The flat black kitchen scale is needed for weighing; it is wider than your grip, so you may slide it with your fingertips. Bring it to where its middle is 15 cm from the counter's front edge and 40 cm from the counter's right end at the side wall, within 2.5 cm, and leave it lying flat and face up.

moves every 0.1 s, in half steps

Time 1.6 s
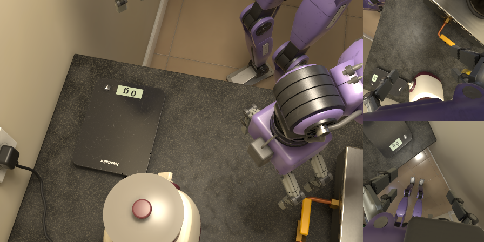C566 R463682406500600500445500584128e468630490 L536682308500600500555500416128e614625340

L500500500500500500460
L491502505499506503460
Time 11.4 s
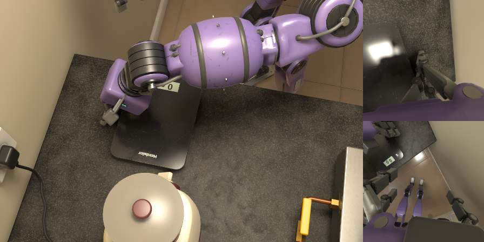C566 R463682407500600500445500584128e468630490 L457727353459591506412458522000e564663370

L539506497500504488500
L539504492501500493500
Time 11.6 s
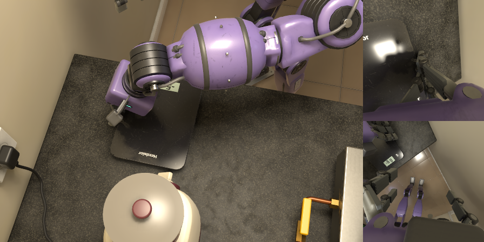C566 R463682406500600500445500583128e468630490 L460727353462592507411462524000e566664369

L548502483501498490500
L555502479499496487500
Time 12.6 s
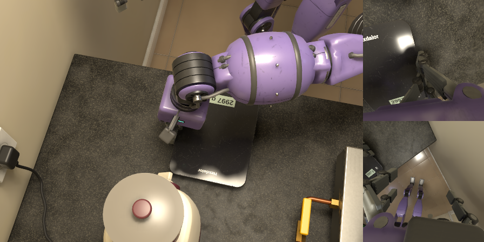C566 R463682407500600500445500584128e468630490 L495727342486599503403486521000e586663358

L519506492
hold
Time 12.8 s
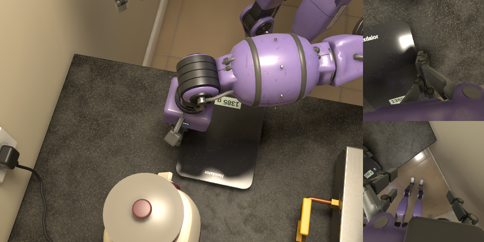C566 R463682407500600500445500584128e468630490 L497727342488599502403487521000e587663358

hold
hold
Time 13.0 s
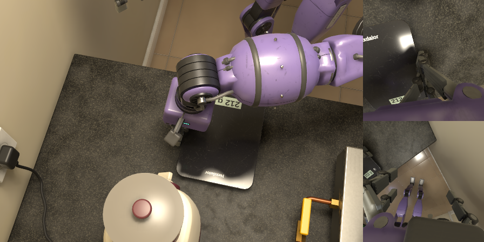C566 R463682407500600500445500584128e468630490 L497727341488599502403488521000e587662358

hold
L500506500
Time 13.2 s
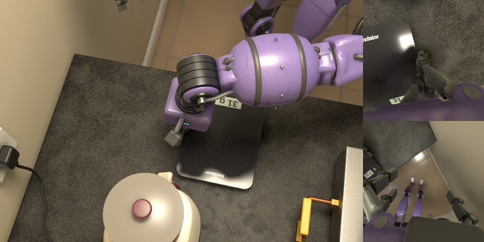C566 R463682407500600500445500584128e468630490 L497727341488599502403488521000e587662358

hold
hold
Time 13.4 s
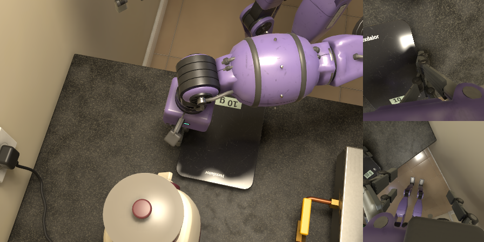C566 R463682407500600500445500584128e468630490 L497727341488599502403488521000e587662358

hold
hold
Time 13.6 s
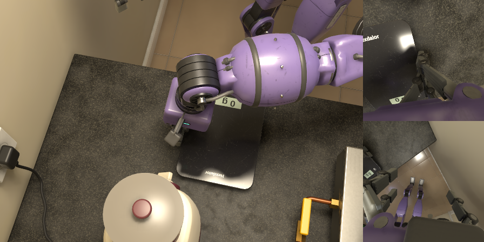C566 R463682407500600500445500584128e468630490 L497727341488599502403488521000e587662358

L493500508
L485492515
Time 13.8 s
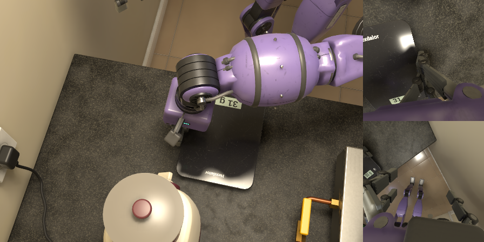C566 R463682407500600500445500584128e468630490 L497727342489599502403488521000e586662358

L478468519
L480442518500500500540
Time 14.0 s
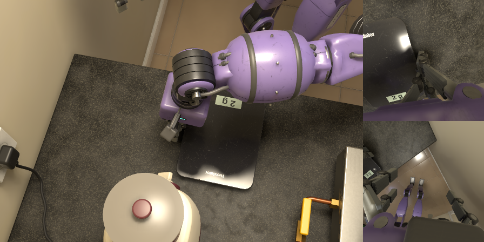C566 R463682406500600500445500583128e468630490 L495726343489599503403488521000e585662358

L480422518500500500540
L478412521500500500540
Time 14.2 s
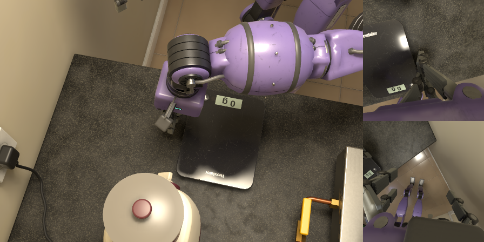C566 R463682407500600500445500584128e468630490 L493716346488599502403488521000e583659357

L478418521500500500540
L482432517502500499540
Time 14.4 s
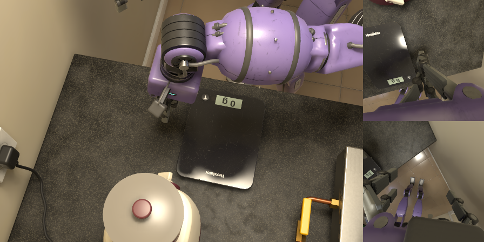C566 R463682407500600500445500584128e468630490 L490706348488599502403488521000e581656356

L488452511502500499540
L492470507500500500540
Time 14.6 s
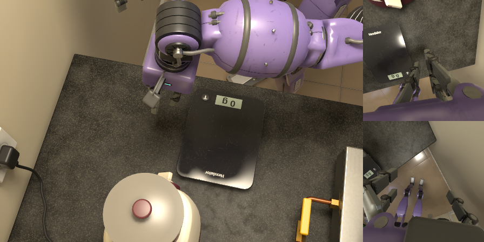C566 R463682407500600500445500584128e468630490 L489701350488599502403488521028e579654355

L497488504500500500540
L500498500500500500540
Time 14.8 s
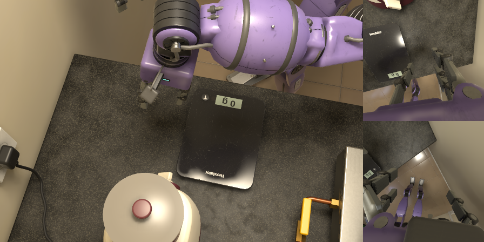C566 R463682407500600500445500584128e468630490 L488699350488599502403488521062e578653355

L500500500500500500540
L500500500500500500540
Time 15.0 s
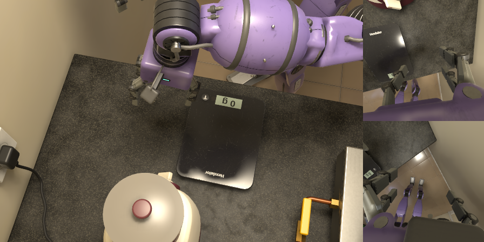C566 R463682407500600500445500584128e468630490 L488699350488599502403488521100e578653355

L500502500500500500528
L500502500
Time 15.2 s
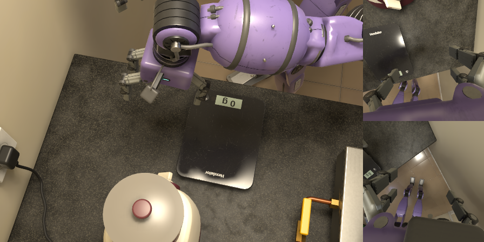C566 R463682407500600500445500584128e468630490 L488699350488599502403488521128e578653355

hold
hold
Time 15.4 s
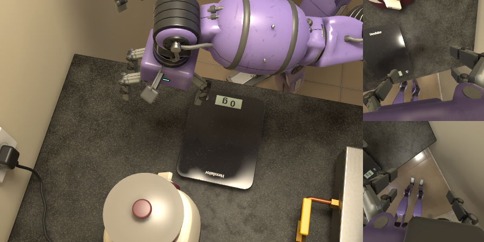C566 R463682407500600500445500584128e468630490 L488699350488599502403488521128e578653355

hold
hold
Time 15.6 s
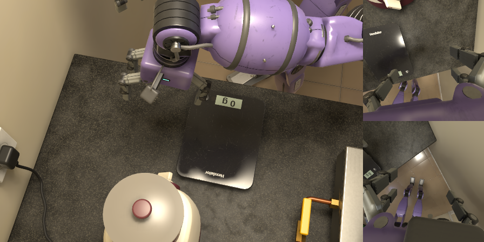C566 R463682407500600500445500584128e468630490 L488699350488599502403488521128e578653355

hold
hold
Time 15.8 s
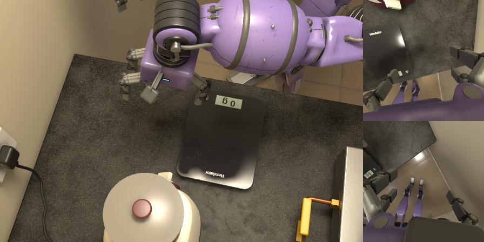C566 R463682407500600500445500584128e468630490 L488699350488599502403488521128e578653355

hold
hold
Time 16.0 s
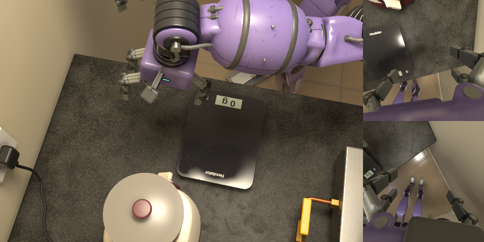C566 R463682407500600500445500584128e468630490 L488699350488599502403488521128e578653355

done
